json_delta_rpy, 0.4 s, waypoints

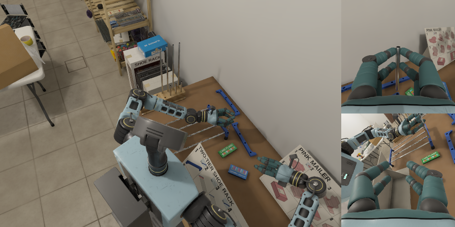R 452 -211 302, -10 92 -38, 74 -18 -64, 34, tips 19 -25 131, 19 25 131, -19 25 131, -19 -25 132. L 597 58 222, 71 -71 1, -71 -71 0, 4, tips 19 10 130, 19 -10 131, -19 -11 131, -19 9 131. Base. Camera -133 -288 1273, 38 45 -81, 75 -66 -1

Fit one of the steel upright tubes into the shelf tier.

{"right": {"position": {"x": 0.1, "y": 1.0, "z": 0.1}, "grip": 0.31, "thumb": {"thumb_x": 0.0, "thumb_y": -0.7, "thumb_z": -0.1}, "index": {"index_x": 0.0, "index_y": 0.6, "index_z": -0.1}, "middle": {"middle_x": 0.0, "middle_y": 0.1, "middle_z": -0.1}, "ring": {"ring_x": 0.0, "ring_y": 0.2, "ring_z": 0.0}}, "left": {"position": {"x": 0.0, "y": 0.0, "z": -14.0}, "rotation": {"roll": 0.0, "pitch": -0.2, "yaw": 0.8}, "grip": 0.00, "thumb": {"thumb_x": 0.0, "thumb_y": -12.2, "thumb_z": -5.5}, "index": {"index_x": 0.0, "index_y": 18.1, "index_z": -8.9}, "middle": {"middle_x": 0.0, "middle_y": 19.8, "middle_z": -9.9}, "ring": {"ring_x": 0.0, "ring_y": -17.1, "ring_z": -8.6}}, "base": {"forward": 0.2, "left": 0.4, "turn_left": 0.0}}
